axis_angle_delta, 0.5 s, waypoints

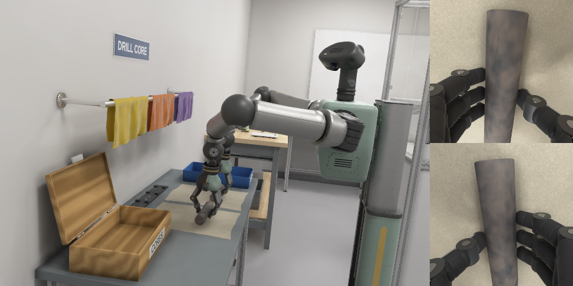R 531 -135 37, 8 0 -100, -100 -2 -8, 30, tips 0 -24 145, 23 23 146, 0 23 146, -23 23 146. L 517 149 40, 6 0 -100, 100 2 6, 30, tips 0 24 144, 23 -24 147, 0 -24 147, -23 -24 147. Base. Camera 209 1459 534, 21 -96 -17, -97 -23 7

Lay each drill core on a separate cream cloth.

right position: -0.1 0.0 0.3; gripper: 1.5; thumb: 0.0 2.4 -1.0; index: 0.0 -1.3 -0.4; middle: 0.0 -1.4 -0.4; ring: 0.0 -1.2 -0.4
left position: 0.0 0.0 0.2; gripper: 1.5; thumb: 0.0 -2.4 -1.0; index: 0.0 1.5 -0.4; middle: 0.0 1.5 -0.4; ring: 0.0 1.5 -0.4
base: 0.0 0.0 0.0
